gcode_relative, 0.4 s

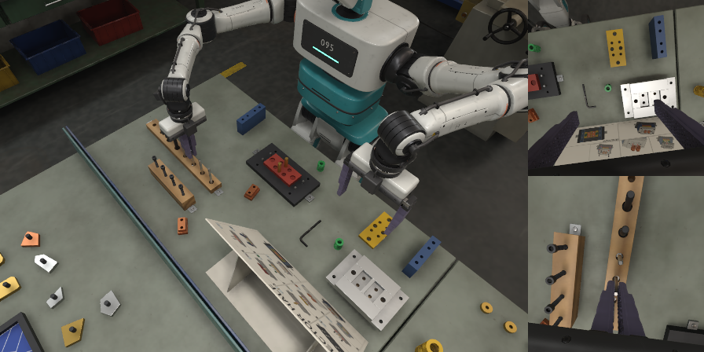R 573 -148 83, 1 0 -100, -100 0 -1, 7. L 435 393 261, 0 0 -100, 0 100 0, 128. Base. Camera 893 542 983, -39 -42 -82, -74 67 1

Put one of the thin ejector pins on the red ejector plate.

T1 G91 G1 X-5.7 Y6.6 Z42.1 A0.0 B0.0 C0.0 S0.0
